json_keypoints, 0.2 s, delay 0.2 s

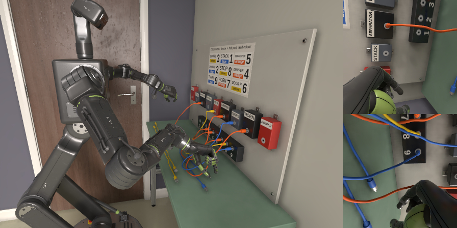R 495 -298 63, 24 -66 -71, 96 26 9, 11, tips 15 28 125, 15 65 125, 7 43 74, -10 40 66, -22 39 60. L 487 348 210, 26 64 -72, -94 33 -5, 11, tips 15 -28 124, 15 -65 126, 6 -44 74, -10 -40 66, -21 -39 60. Base. Camera 176 -890 497, 23 93 -29, 97 -24 2
{"right": {"points": [465.5, -218.3, 148.4, 479.7, -301.8, 61.9, 509.8, -293.9, 64.8], "thumb": [15.1, 28.1, 124.6], "index": [15.0, 65.4, 125.2], "middle": [6.5, 43.2, 73.8], "ring": [-10.0, 40.3, 65.7], "little": [-21.6, 38.9, 59.6]}, "left": {"points": [455.1, 270.8, 296.4, 471.6, 352.9, 209.1, 501.4, 342.6, 210.7], "thumb": [15.1, -28.1, 124.2], "index": [15.4, -65.4, 125.6], "middle": [6.2, -43.8, 74.3], "ring": [-9.9, -40.0, 65.7], "little": [-21.4, -39.0, 59.7]}, "base": [0.0, 0.0, 0.000]}

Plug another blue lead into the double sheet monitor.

{"right": {"points": [470.9, -182.3, 137.8, 485.3, -265.7, 51.4, 515.1, -257.8, 54.2], "thumb": [14.9, 28.2, 124.6], "index": [14.8, 65.7, 125.1], "middle": [6.5, 43.3, 74.0], "ring": [-10.0, 40.6, 65.1], "little": [-21.0, 39.0, 59.0]}, "left": {"points": [481.2, 282.9, 247.9, 477.9, 367.8, 161.7, 509.1, 366.0, 164.4], "thumb": [15.5, -28.8, 124.9], "index": [15.9, -65.6, 125.6], "middle": [6.1, -44.0, 74.4], "ring": [-10.0, -40.0, 65.4], "little": [-20.6, -39.0, 60.2]}, "base": [0.2, 0.0, 0.000]}
